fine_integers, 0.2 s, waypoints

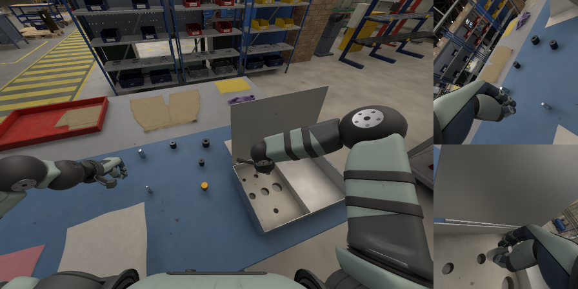R 494 -198 104, 1 0 -100, 84 -54 0, 15, tips 13 26 105, 20 52 105, 5 53 106, -8 36 47. L 400 352 202, 0 0 -100, -100 -1 0, 0, tips 13 -35 105, 20 -41 105, 6 -42 105, -8 -35 51. Base. Head 0 49. Camera 132 2 683, 66 0 -75, 0 -100 0
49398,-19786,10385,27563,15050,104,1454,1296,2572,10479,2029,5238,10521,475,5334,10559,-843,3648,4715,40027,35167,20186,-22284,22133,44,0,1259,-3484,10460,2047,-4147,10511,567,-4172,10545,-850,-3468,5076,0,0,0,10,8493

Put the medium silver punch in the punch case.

49297,-19794,8642,27560,15050,107,11,1389,4025,10053,1902,4590,10330,466,4565,10241,-843,3656,4718,40021,35171,20190,-22285,22135,37,0,1263,-3881,10343,1990,-3988,10451,531,-3909,10439,-852,-3470,5067,-1,-6,1,7,8490
